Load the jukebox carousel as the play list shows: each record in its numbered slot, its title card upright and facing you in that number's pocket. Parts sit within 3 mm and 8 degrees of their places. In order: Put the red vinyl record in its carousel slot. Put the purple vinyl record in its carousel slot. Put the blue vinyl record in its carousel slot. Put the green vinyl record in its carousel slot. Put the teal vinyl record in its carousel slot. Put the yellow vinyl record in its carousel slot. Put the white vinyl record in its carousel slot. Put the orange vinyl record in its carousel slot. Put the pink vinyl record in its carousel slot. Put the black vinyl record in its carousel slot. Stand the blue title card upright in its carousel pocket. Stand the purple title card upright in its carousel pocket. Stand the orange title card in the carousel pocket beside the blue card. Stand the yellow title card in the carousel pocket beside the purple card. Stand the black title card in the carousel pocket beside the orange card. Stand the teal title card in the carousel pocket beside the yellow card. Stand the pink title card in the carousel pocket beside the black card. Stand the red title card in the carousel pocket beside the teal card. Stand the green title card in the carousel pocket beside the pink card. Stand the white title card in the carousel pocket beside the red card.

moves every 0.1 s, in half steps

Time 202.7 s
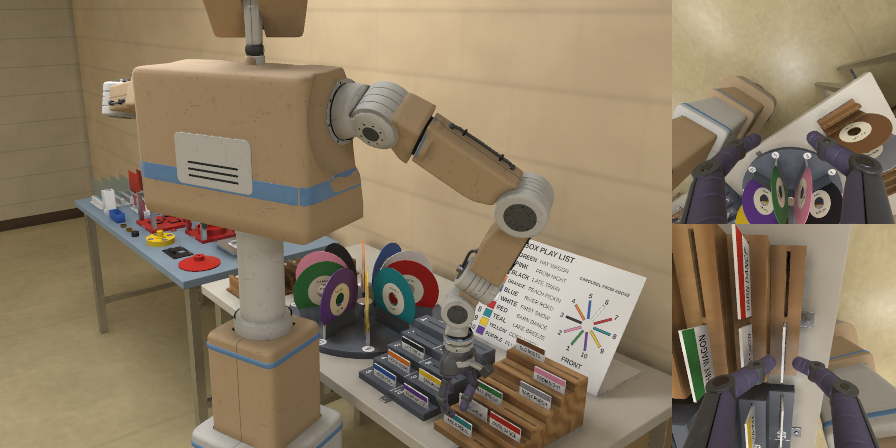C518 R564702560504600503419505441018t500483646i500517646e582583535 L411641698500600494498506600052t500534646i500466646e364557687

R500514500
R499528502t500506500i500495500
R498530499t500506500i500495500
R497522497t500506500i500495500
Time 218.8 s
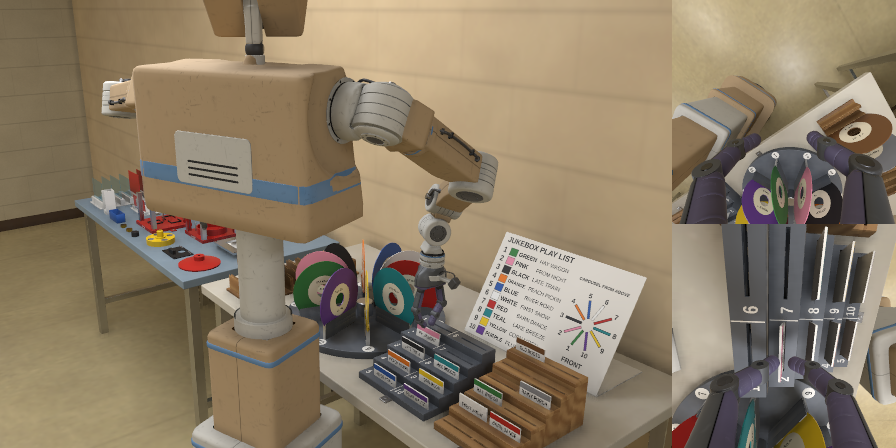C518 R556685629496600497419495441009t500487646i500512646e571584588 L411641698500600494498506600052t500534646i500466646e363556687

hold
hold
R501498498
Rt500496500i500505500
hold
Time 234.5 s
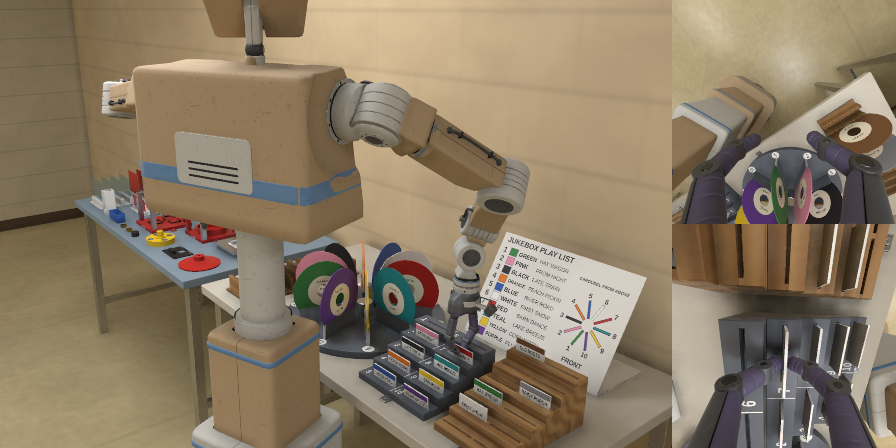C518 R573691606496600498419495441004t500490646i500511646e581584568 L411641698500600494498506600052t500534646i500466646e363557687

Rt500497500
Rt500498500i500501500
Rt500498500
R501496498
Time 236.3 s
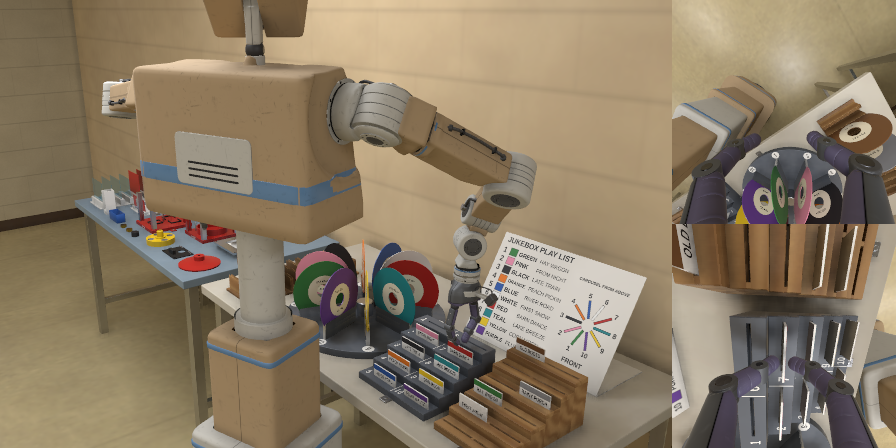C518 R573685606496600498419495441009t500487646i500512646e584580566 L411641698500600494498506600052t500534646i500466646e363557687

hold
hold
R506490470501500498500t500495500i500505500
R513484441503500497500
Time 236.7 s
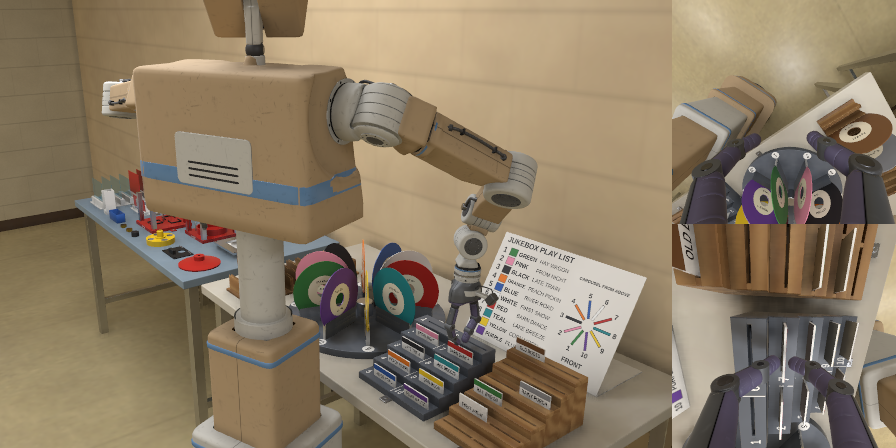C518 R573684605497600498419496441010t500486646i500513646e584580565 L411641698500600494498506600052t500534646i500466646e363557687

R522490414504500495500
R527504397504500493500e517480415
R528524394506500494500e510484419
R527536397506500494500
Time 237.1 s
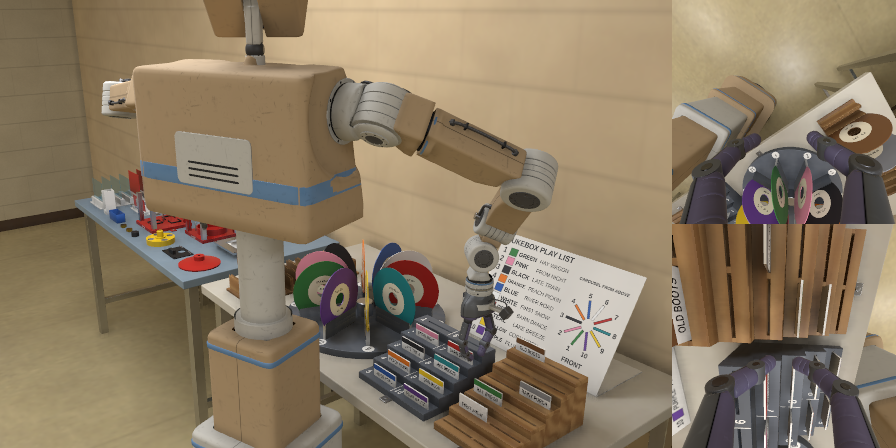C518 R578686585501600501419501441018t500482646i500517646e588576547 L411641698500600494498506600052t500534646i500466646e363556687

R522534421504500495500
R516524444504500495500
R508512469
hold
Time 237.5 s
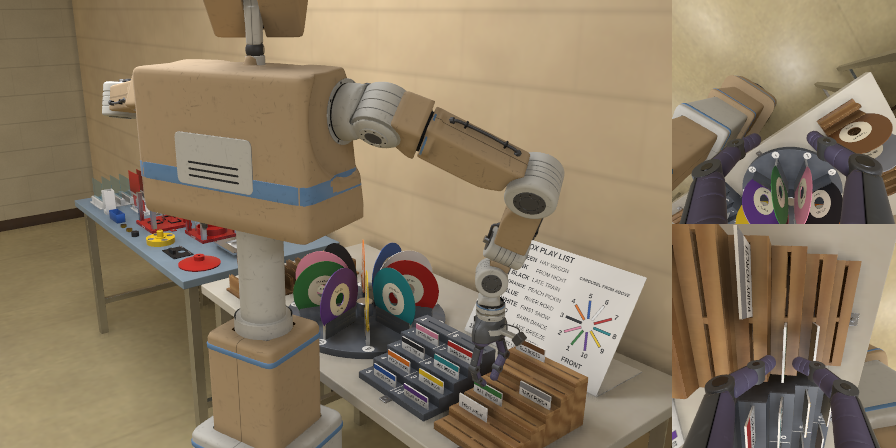C518 R582691573504600503419505441018t500482646i500517646e587576539 L411641698500600494498506600052t500534646i500466646e364557687

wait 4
R498498499
hold
R498498499
R498498499
hold
R498500499t500505500i500496500
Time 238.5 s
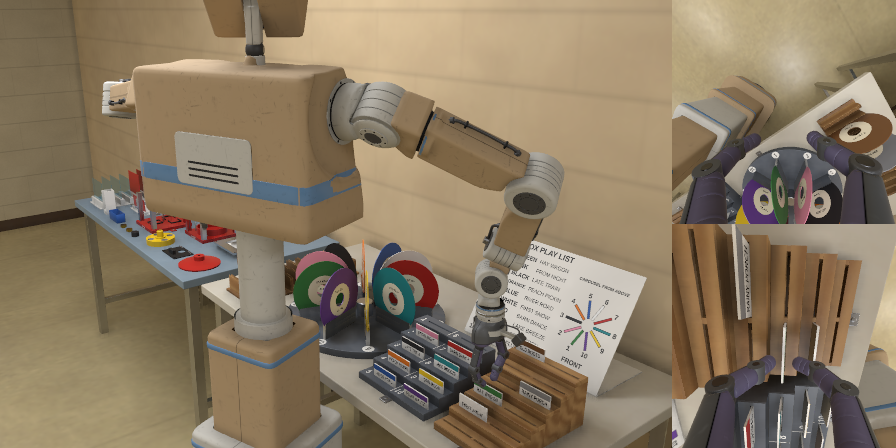C518 R582692573504600503419505441018t500483646i500517646e587576539 L411641698500600494498506600052t500534646i500466646e363557687

R498514499
R497528501t500505500i500496500
R498530499t500505500i500495500
R499522497t500505500
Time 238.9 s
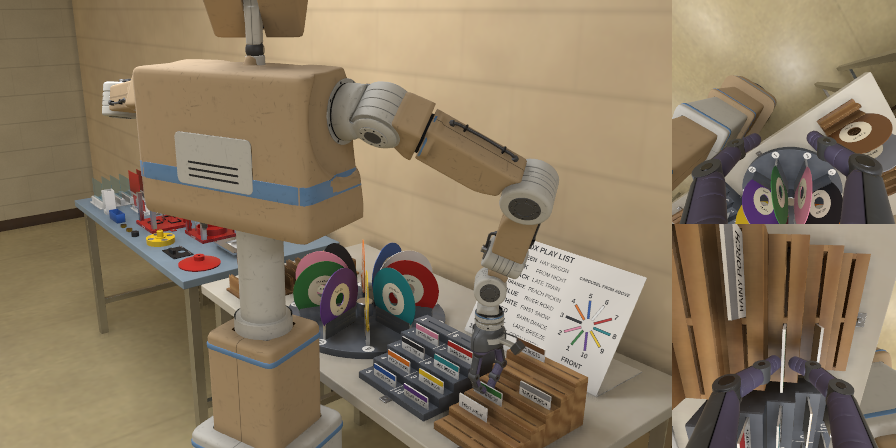C518 R582697573504600503419505441006t500490646i500512646e586579541 L411641698500600494498506600052t500534646i500466646e363557687

R499512497t500505500i500495500
Rt500505500i500495500
Rt500500499i500495500
Rt500502499i500498499
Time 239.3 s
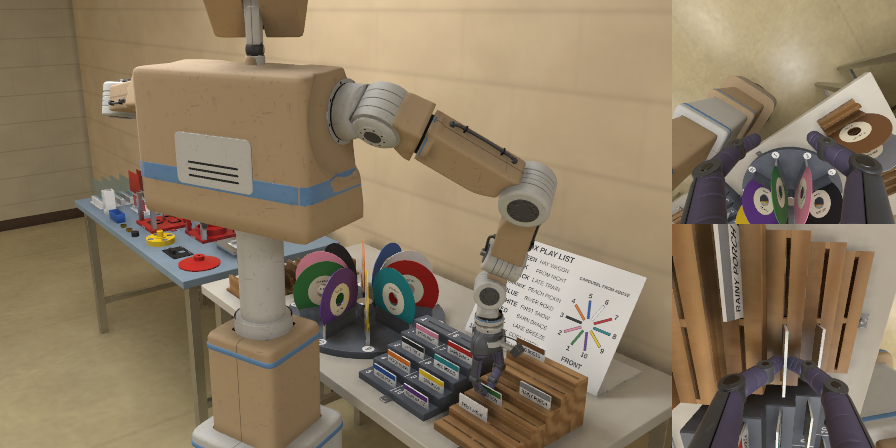C518 R582698573504600503419505441000t500491646i500508647e585580541 L411641698500600494498506600052t500534646i500466646e363557687

Rt500506497i500493496
Rt500510496i500490495
Rt500510495i500488494
Rt500509496
R499496497
R499486497
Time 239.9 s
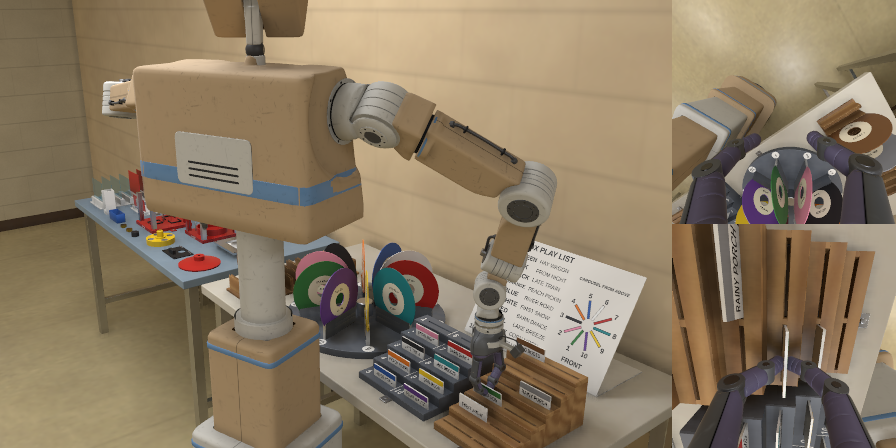C518 R582698573504600503419505441000t500493646i500508646e585580541 L411641698500600494498506600052t500534646i500466646e363557687

R498470499
R496448511
R493430527499500502500
R485426552497500503500
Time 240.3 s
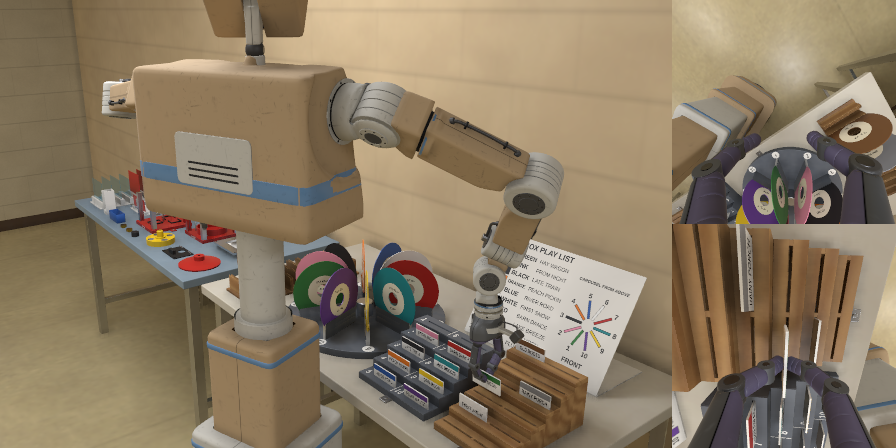C518 R581689576504600503419505441000t500493646i500508646e588575539 L411641698500600494498506600052t500534646i500466646e363557687

R480432575497500503500
R476446593496500505500
R471460602496500505500
R470474606
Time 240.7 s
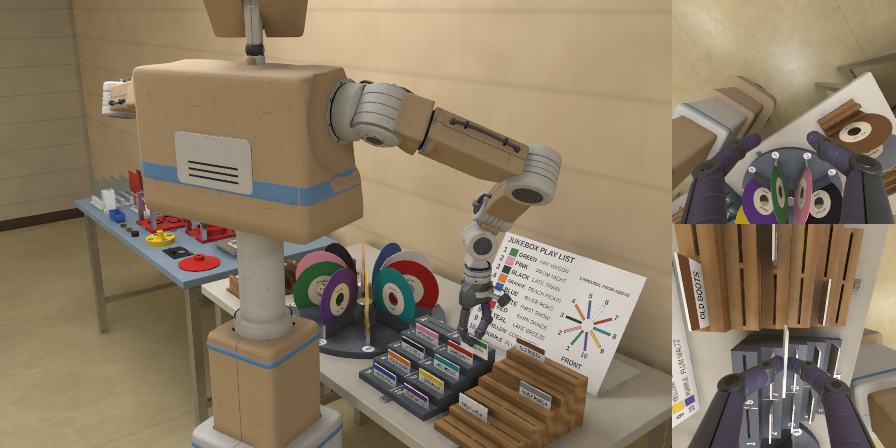C518 R576677594501600501419502441000t500493646i500508646e589574551 L411641698500600494498506600052t500534646i500466646e364557687

R469486608497500503500
R468498605496500505500
R468506605496500505500
R470514606497500503500
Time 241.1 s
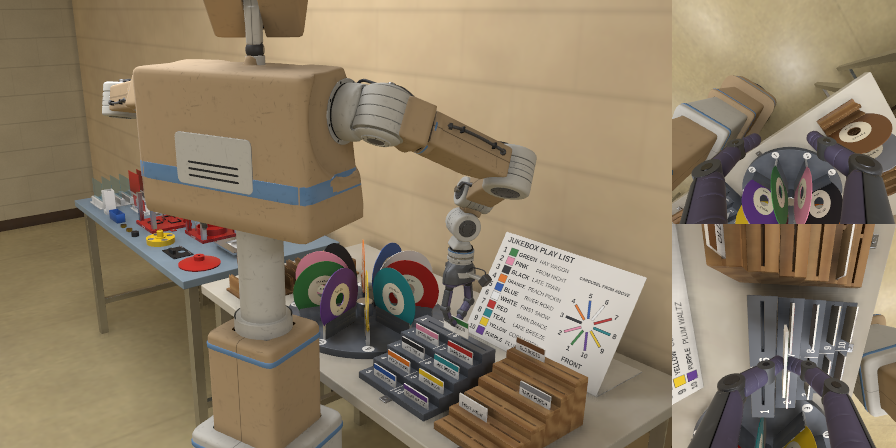C518 R570677616498600499419498441000t500493646i500508646e583578573 L411641698500600494498506600052t500534646i500466646e363557687

R470522599497500501500
R475522578499500502500
R482518555
R494510525500500500500
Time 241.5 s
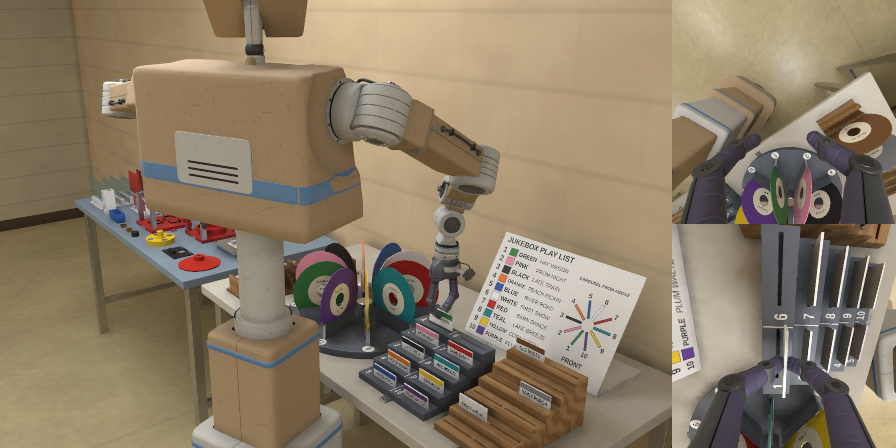C518 R565681634496600497419495441000t500493646i500508646e571581591 L411641698500600494498506600052t500534646i500466646e363556687

R500502506
hold
hold
hold
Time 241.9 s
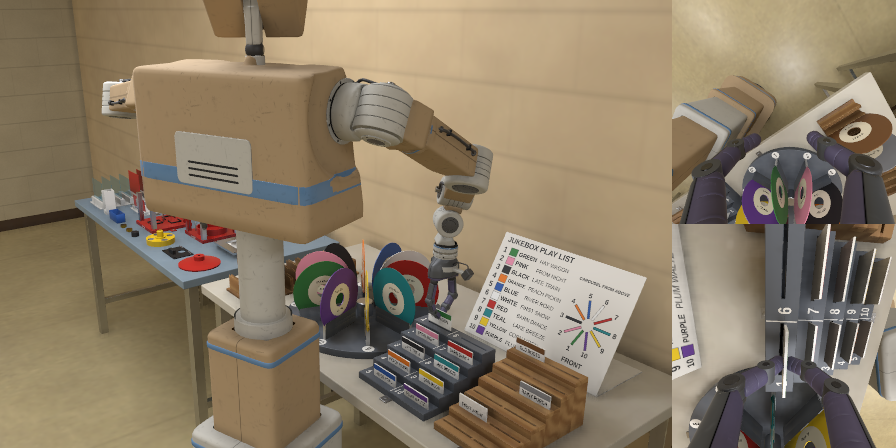C518 R565682635496600497419495441000t500493646i500508646e569581593 L411641698500600494498506600052t500534646i500466646e363556687

hold
hold
R500498494
hold
hold
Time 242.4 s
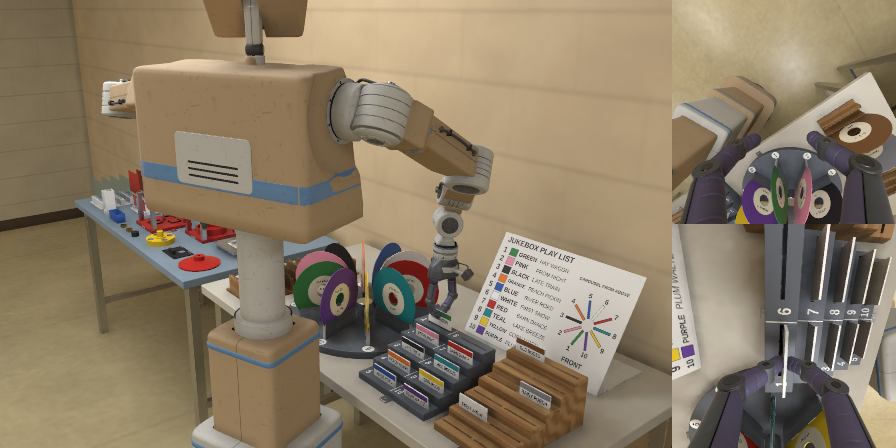C518 R565682635496600497419495441000t500493646i500508646e569581592 L411641698500600494498506600052t500534646i500466646e363556687

hold
R502498501501500498500
R503502503
R504506501503500499500
R501510498503500499500
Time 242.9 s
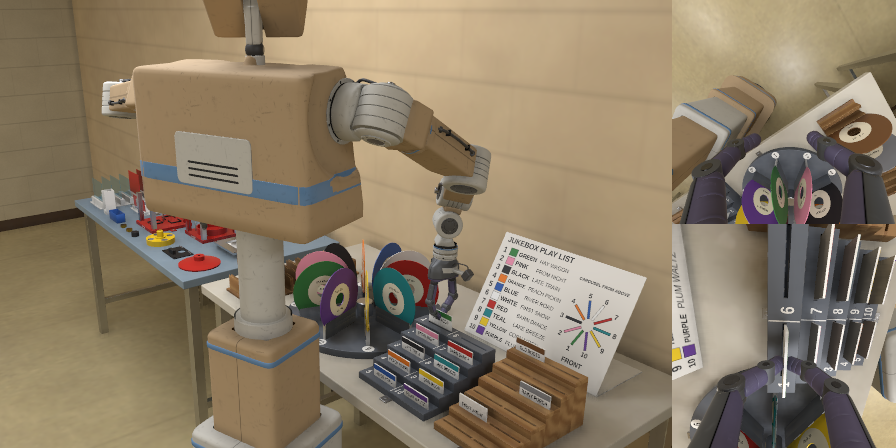C518 R565683636497600498419496441000t500493646i500508646e568582593 L411641698500600494498506600052t500534646i500466646e363556687

R501512496
R499512497
R499506496
hold
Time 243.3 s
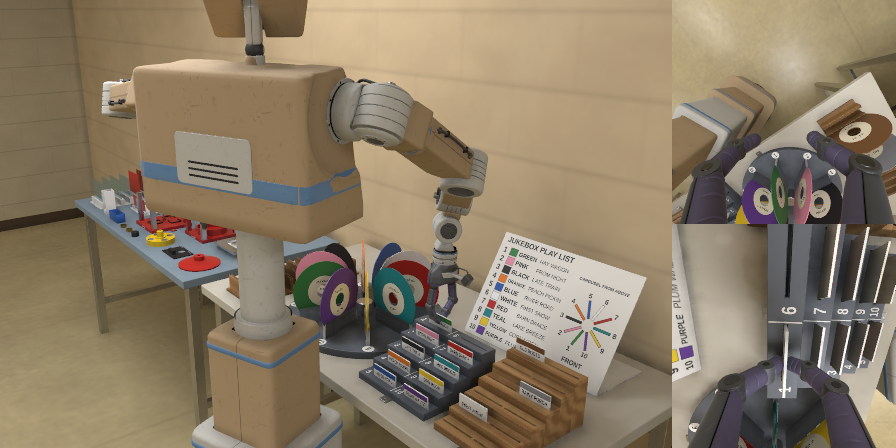C518 R565686636497600498419497441000t500493646i500508646e567583594 L411641698500600494498506600052t500534646i500466646e363556687

R501498496
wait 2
Rt500506497i500491496
Rt500502499i500497499
Rt500499500i500501500
Rt500497500i500503500
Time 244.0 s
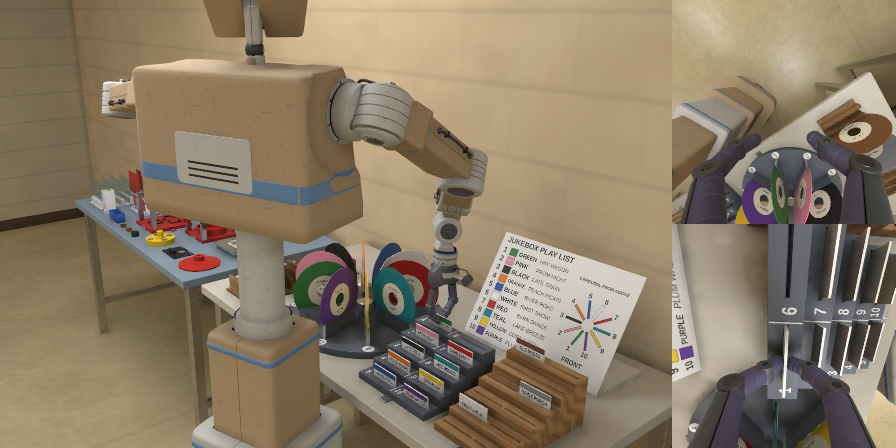C518 R565686636497600498419497441001t500492646i500509646e567583594 L411641698500600494498506600052t500534646i500466646e363556687

Rt500497500i500503500
hold
Rt500497500i500501500
hold
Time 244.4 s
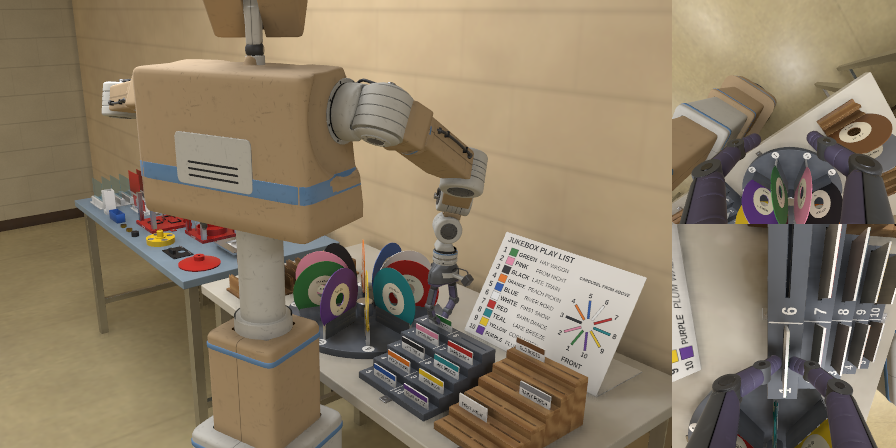C518 R565686636497600498419497441007t500488646i500512646e567583594 L411641698500600494498506600052t500534646i500466646e363556687

hold
Ri500501500
hold
hold
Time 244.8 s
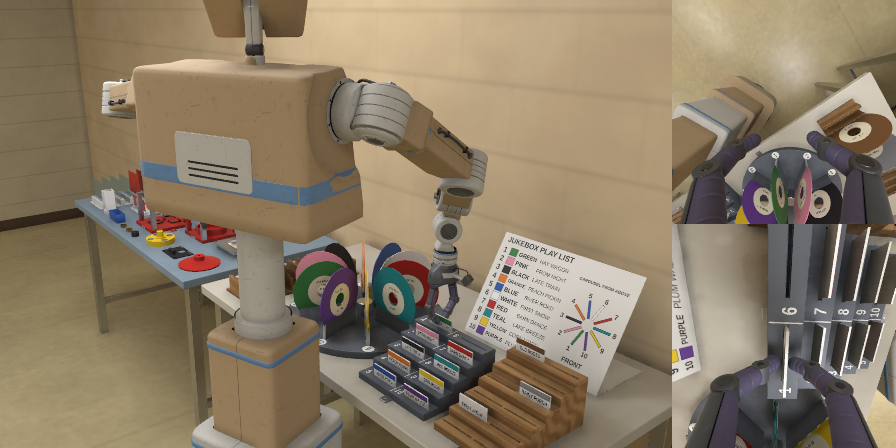C518 R565686636497600498419497441008t500487646i500512646e567583594 L411641698500600494498506600052t500534646i500466646e363556687

hold
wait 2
R499496496
R499494496
R499488496
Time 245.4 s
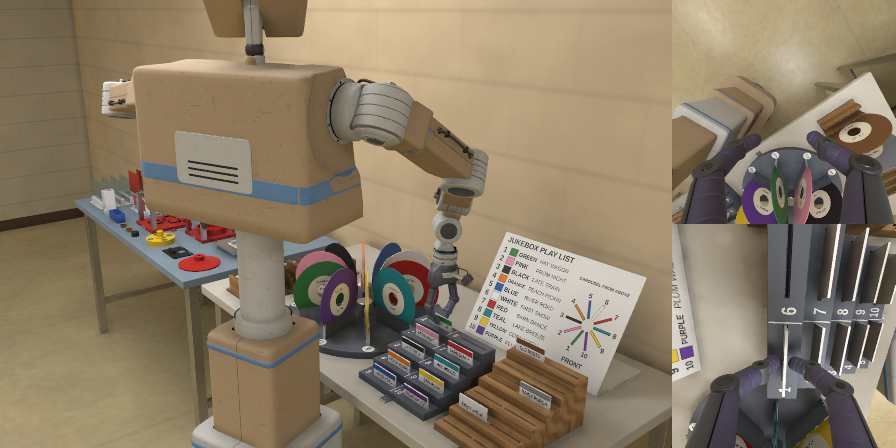C518 R565685636497600498419497441009t500487646i500512646e567583593 L411641698500600494498506600052t500534646i500466646e363556687

R501482496
R501470498
R501462498
R499470496
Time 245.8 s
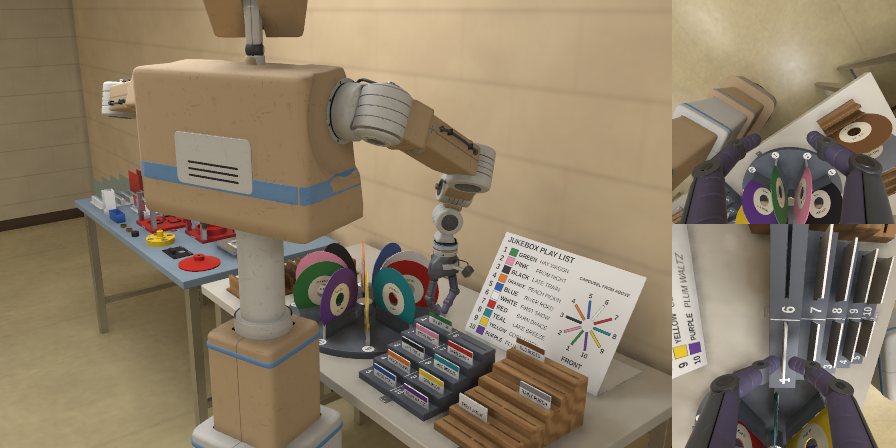C518 R565680636498600498419497441009t500487646i500512646e570580592 L411641698500600494498506600052t500534646i500466646e363556687

hold
hold
hold
R501490471t500495500i500505500
R505482441501500498500e544488449
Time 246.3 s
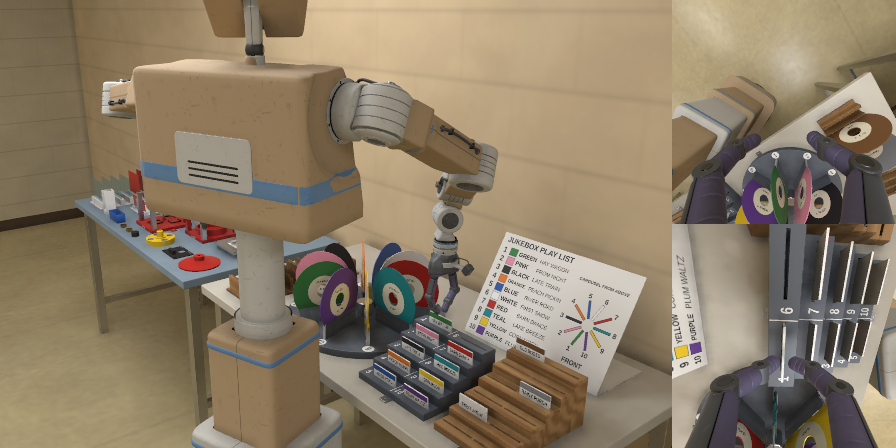C518 R565679634498600498419497441010t500486646i500513646e572579590 L411641698500600494498506600052t500534646i500466646e363556687

R509484408e557488422
R509492389503500497500e553494408
R509506383e542500402
R509520381503500499500e531502405
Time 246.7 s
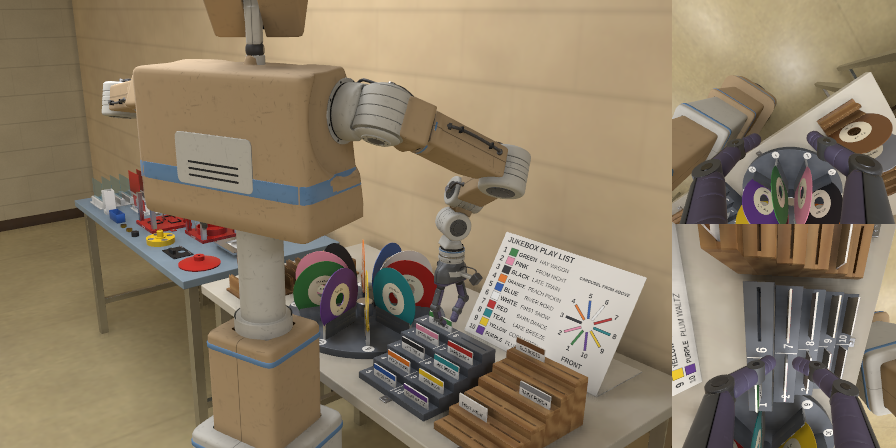C518 R567677613500600500419500441018t500482646i500517646e583578571 L411641698500600494498506600052t500534646i500466646e363556687

R511532388503500499500
R511540388
R513544389503500499500
R514544393503500497500
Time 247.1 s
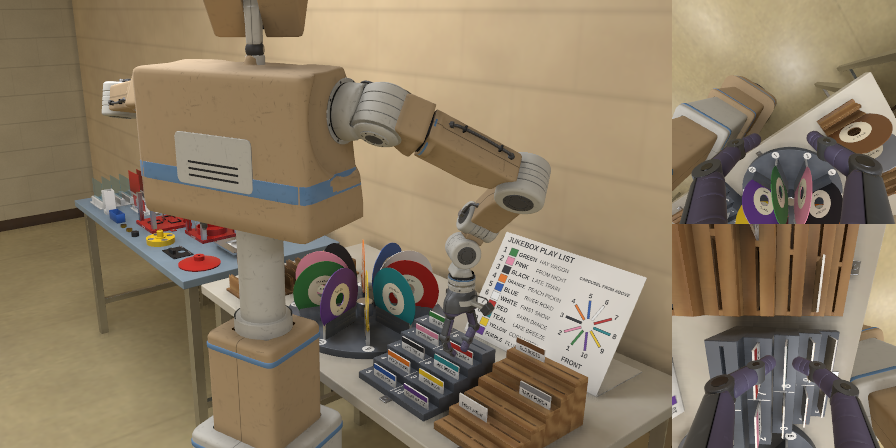C518 R569686590501600501419502441018t500482646i500517646e587579552 L411641698500600494498506600052t500534646i500466646e363556687

R513542395503500497500
R513542395503500497500
R512536413
R508526435
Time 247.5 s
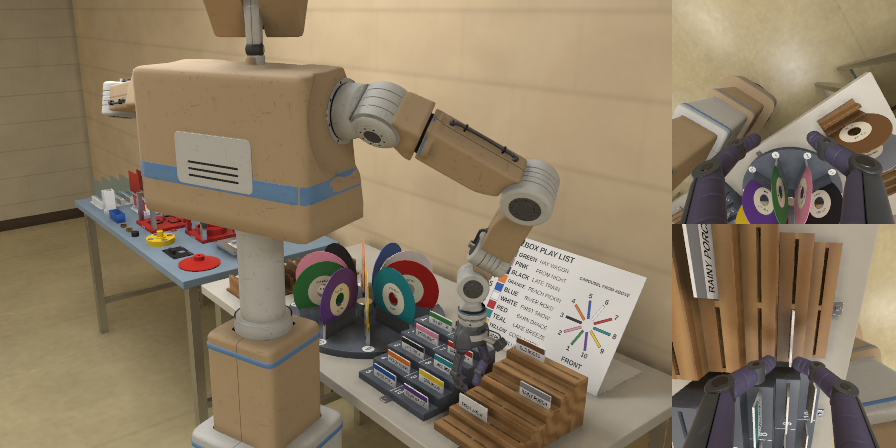C518 R572695570504600502419504441018t500482646i500517646e585579538 L411641698500600494498506600052t500534646i500466646e363556687

R504512468503500499500
R502502488
hold
hold
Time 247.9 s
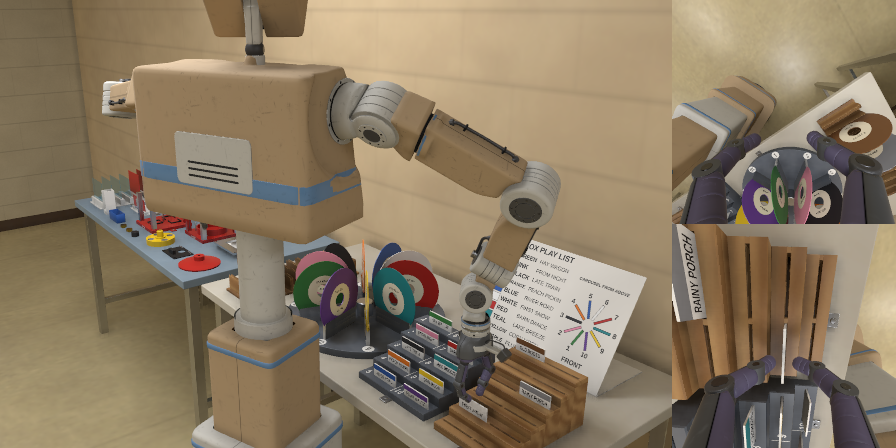C518 R573696566504600503419505441018t500482646i500517646e585579536 L411641698500600494498506600052t500534646i500466646e364557687

hold
hold
R498498499
hold
hold
R498500499
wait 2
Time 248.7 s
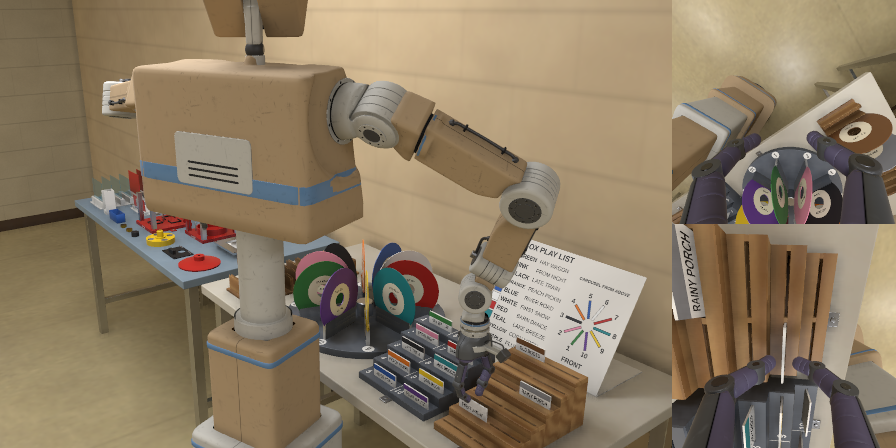C518 R573697566504600503419505441018t500482646i500517646e585579536 L411641698500600494498506600052t500534646i500466646e364556687

R498512499t500505500i500495500
R497528501
R497530501498500499500t500505500
R498524499t500505500i500495500
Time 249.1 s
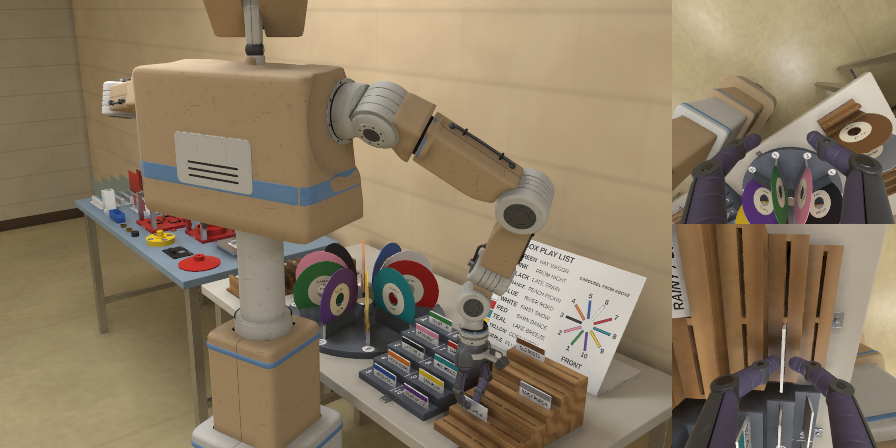C518 R573702567504600503419505441009t500488646i500513646e583583538 L411641698500600494498506600052t500534646i500466646e364556687

Rt500505500i500495500
Rt500505500i500495500
Rt500505500i500495500
Rt500500499i500495500
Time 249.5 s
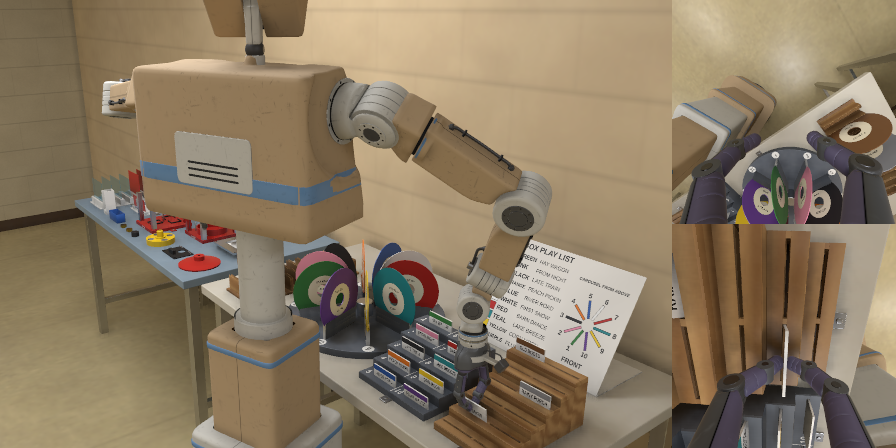C518 R572703567504600503419505441000t500492647i500509647e583584539 L411641698500600494498506600052t500534646i500466646e364556687

Rt500503498i500495498
Rt500507496i500491495
R501500498t500511495i500488493
Rt500510496i500489494
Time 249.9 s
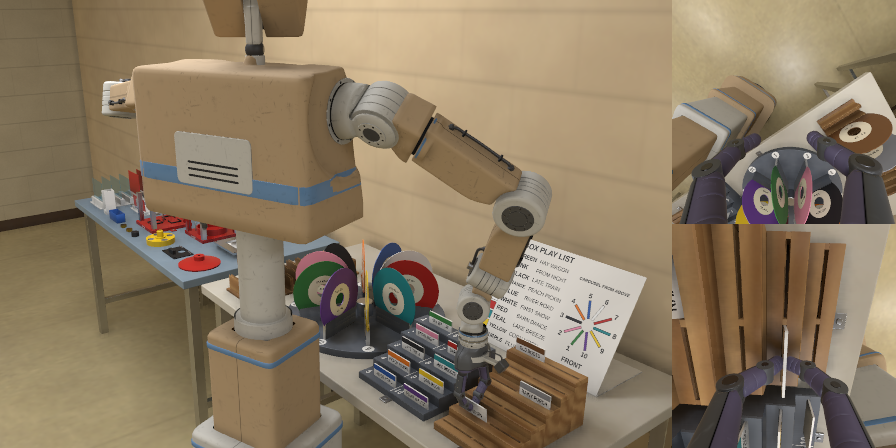C518 R573703567504600502419505441000t500493645i500507646e583584539 L411641698500600494498506600052t500534646i500466646e364556687

hold
R498496499t500508497i500488495
R499486497
R500472500
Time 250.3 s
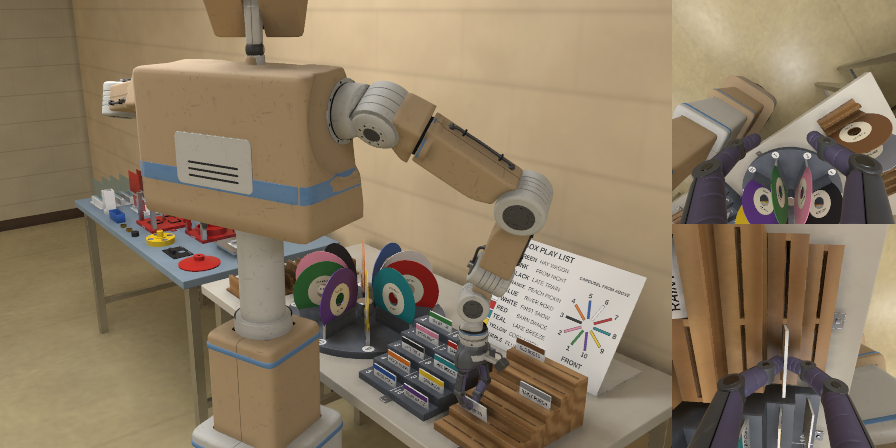C518 R573701567505600502419505441000t500493646i500508646e583583539 L411641698500600494498506600052t500534646i500466646e364556687

R503450505
R503430516499500502500
R510418539499500504500
R516420562498500506500e522462528
